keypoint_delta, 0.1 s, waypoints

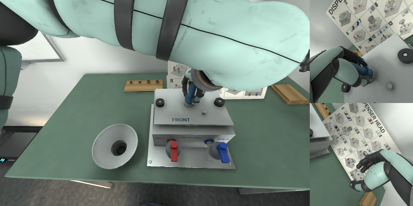R 363 163 218, 0 100 0, -28 0 96, 31, tips 12 18 104, 20 61 105, 5 61 105. L 91 234 223, 0 100 1, 22 0 -98, 23, tips 12 -21 105, 20 -56 106, 5 -57 106. Base. Camera 385, -4 75 66, 100 6 0

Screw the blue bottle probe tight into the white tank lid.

R498500501502500495500500504t499499500i500500500m500500500 L499501501493499512506500484t500501499i500505499m500503499 B500500499
